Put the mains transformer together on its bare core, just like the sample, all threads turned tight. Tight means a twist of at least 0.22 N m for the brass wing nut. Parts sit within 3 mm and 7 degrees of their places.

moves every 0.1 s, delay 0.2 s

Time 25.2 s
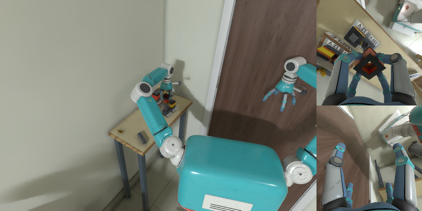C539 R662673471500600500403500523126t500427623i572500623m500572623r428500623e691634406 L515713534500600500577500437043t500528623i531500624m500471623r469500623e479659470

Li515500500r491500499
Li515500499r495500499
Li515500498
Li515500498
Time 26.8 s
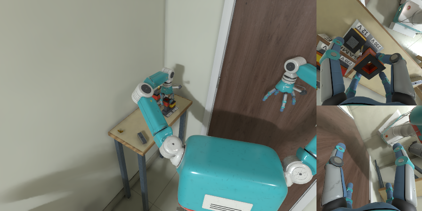C539 R662673471500600500403500523126t500427623i572500623m500572623r428500623e691634406 L516723535500600499578500437043t500528623i575500621m500472623r456500623e480662473

L498513498507500494500
L499511498508500494500
L500510498508500494500
L500510498508500494500
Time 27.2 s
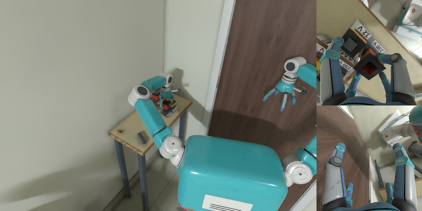C539 R662673471500600500403500523126t500427623i572500623m500572623r428500623e691634406 L516729535506600507578499437043t500528623i575500621m500472623r456500623e475665471

L499508499506500495500
L499507499503500497500
L500504500
Li513500492
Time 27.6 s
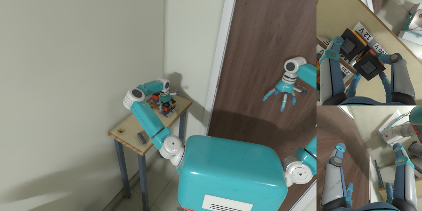C539 R662673470500600500403500523126t500427623i572500623m500572623r428500623e691634406 L516734535514598517578500437043t500528623i576500620m500471623r456500623e469667467

Li513500492
Li513500492
Lt500492496i509500494m500517493r503500500
L500498499t500516500i506500496m500490501
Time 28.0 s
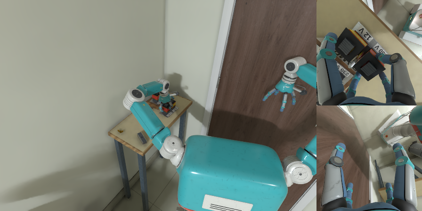C539 R662673470500600500403500523126t500427623i572500623m500572623r428500623e691634406 L516735535514598517578499437043t500528623i588500614m500471623r456500623e468667467

Lt500517500i505500497
Lt500518499i504500497m500489500
Lt500507500m500490500
Lt500498500i501500498m500494499
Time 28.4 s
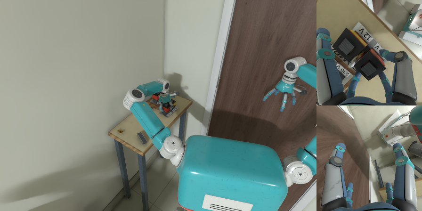C539 R662673470500600500403500523126t500427623i572500623m500572623r428500623e691634406 L516735535514598517578499437064t500542623i596500608m500465624r458500623e468667467

Lt500495501i504500496m500497500
Lt500495501
hold
Lt500499500
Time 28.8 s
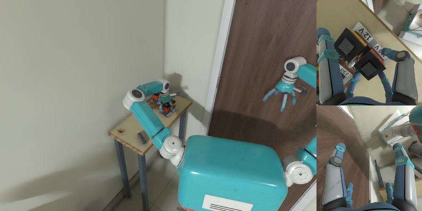C539 R662673470500600500403500523126t500427623i572500623m500572623r428500623e691634406 L516735535514598517578499437071t500543623i597500608m500458623r458500623e468667467

L500499499
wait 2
L499491499e502494498
L499481498
L498470494498500502500
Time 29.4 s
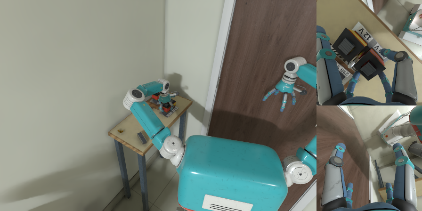C539 R662673470500600500403500523126t500427623i572500623m500572623r428500623e691634406 L516735535514598517578499437070t500542623i600500605m500458623r458500623e468667467

L494465489495500504500
L490468482493500506500
L488474478492500507500
L490482480491500507500
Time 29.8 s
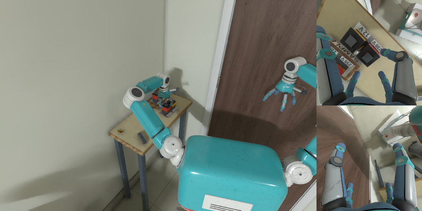C539 R662673470500600500403500523126t500427623i572500623m500572623r428500623e691635406 L514723532510599512578500437070t500542623i600500605m500458623r458500623e469663465

L493489486492500506500
L496494492495500504500
hold
hold
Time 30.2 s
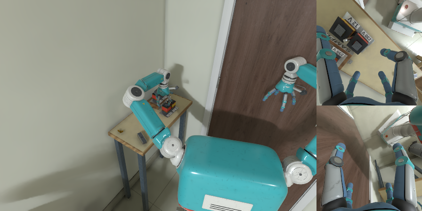C539 R662673470500600500403500523126t500427623i572500623m500572623r428500623e691635406 L510716525501600501578500437070t500542623i600500605m500458623r458500623e469660463

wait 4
L500499500
hold
hold
L500499499
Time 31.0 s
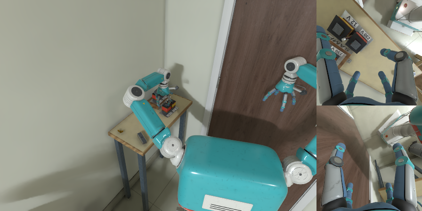C539 R662673470500600500403500523126t500427623i572500623m500572623r428500623e691635406 L510716524500600500578500437070t500542623i600500605m500458623r458500623e469660463

hold
L498500495500499500500t500508500i464500518m500495500r494500500
L493502487500497500500i461500518
L486505476500494500500
L480507466500492500500t500503500i481500503r498500500e472504473
L477509458500492500500i486500501e468507467
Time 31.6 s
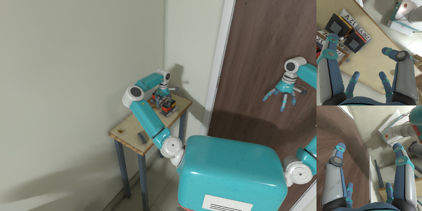C539 R662673471500600500403500523126t500427623i572500623m500572623r428500623e691635406 L509717522500600500579500439078t500547623i575500620m500455624r455500623e467660462

L475510454500492500500t500505500i487500500
L473511452499492500500t500501500i496500501m500503500r504500500
L473511452499492500500t500490499i488500500m500515498r515500498
L473511452500491500500t500498500i497500500m500501500r502500500
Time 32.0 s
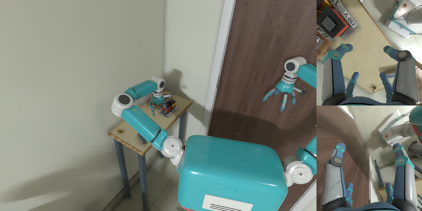C539 R662673470500600500403500523126t500427623i572500623m500572623r428500623e691634406 L499721506500600501586500449084t500551623i553500623m500453623r453500623e454664448

L473511452500491500500t500491500i485500499m500509499r508500500
L474511454499492500500t500501500i501500500m500491500r491500501e481537454
L477510458499492500500t500501500i502500500
L481508466499493500500r492500500
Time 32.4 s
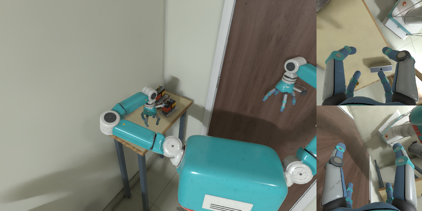C539 R662673470500600500403500523126t500427623i572500623m500572623r428500623e691634406 L487727485500600501592500460073t500546623i545500623m500460623r460500623e441677428

L486505476499494500500m500496500
L492503486500495500500
L497500494
L499499498
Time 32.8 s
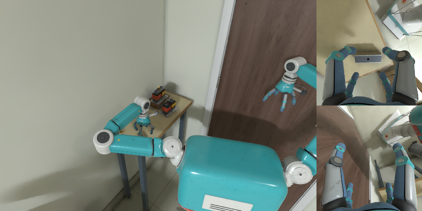C539 R662673470500600500403500523126t500427623i572500623m500572623r428500623e691634406 L479730471500600500595500470080t500547623i546500623m500453623r453500623e438689412

hold
hold
L498503501t500495500i495500500m500505500r505500500
L497508501
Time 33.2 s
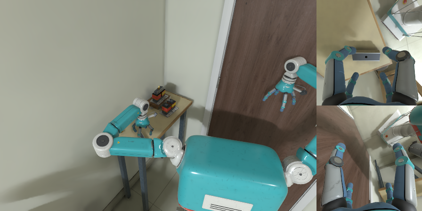C539 R662673470500600500403500523126t500427623i572500623m500572623r428500623e691634406 L478731469500600501596500472081t500547623i547500623m500453623r453500623e437691410

L495512502500501500500t500495500i495500500m500505500r505500500
L495514502t500495500i495500500m500505500r505500500
L495515501t500495500i495500500m500505500r505500500e500504497
L497515501t500495500i495500500m500505500r505500500e500502498
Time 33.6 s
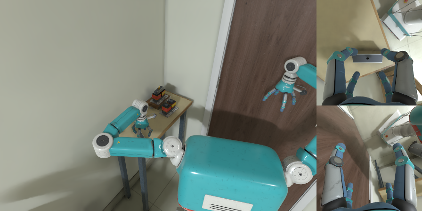C539 R662673470500600500403500523126t500427623i572500623m500572623r428500623e691634406 L476735470500600500596500471071t500542623i542500623m500457623r457500623e437691409

L498513501t500495500i495500500m500505500r505500500
L499511500t500495500i495500500m500505500r505500500
L500508499t500494500i495500500m500505500r505500500
L500506499t500494500i495500500m500505500r505500500e501492500
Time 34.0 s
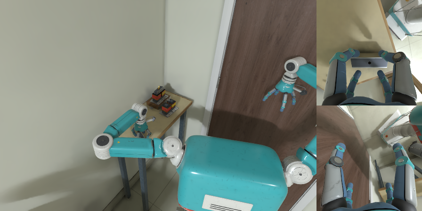C539 R662673470500600500403500523126t500427623i572500623m500572623r428500623e691634406 L475742471500600500596500471059t500536623i537500623m500463623r463500623e437691408

L500503500t500494500i495500500m500505500r505500500e501492501
Lt500497500i495500500m500505500r505500500e500498500
Lt500500499i495500500m500505500r505500500
Li494500500m500505500r505500500
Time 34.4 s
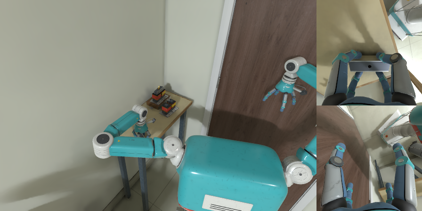C539 R662673470500600500403500523126t500427623i572500623m500572623r428500623e691634406 L475744471500600500596500471047t500529624i531500623m500469623r469500623e438689408

L500499499t500501500i499500500m500505500r502500500
Lt500494499i492500497m500507498r508500498
L500499499t500484494i478500490m500520491r521500491
Lt500476489i467500482m500532483r532500483
L500497499t500476488i466500480m500533481r532500481
